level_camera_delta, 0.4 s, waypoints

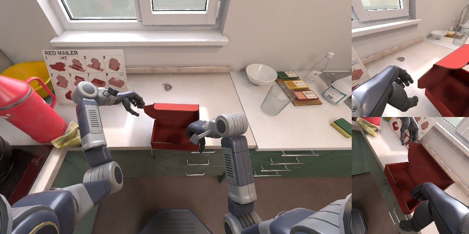R 80 565 303, -3 99 -15, -50 11 86, 69, tips 15 5 125, 21 89 125, 4 89 125, -13 90 121, -27 91 109. L -170 535 457, 49 86 -16, -34 2 -94, 35, tips 15 -22 124, 21 -72 125, 4 -72 125, -13 -72 121, -27 -75 109. Base. Head 0 52. Camera 1467, 0 79 61, 100 0 0

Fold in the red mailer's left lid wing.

R465507507502488484499t500500500i500500500m500500500r500500500l500500500 L507495538491469492501t500500500i500500500m500500500r500500500l500500500 B500500500
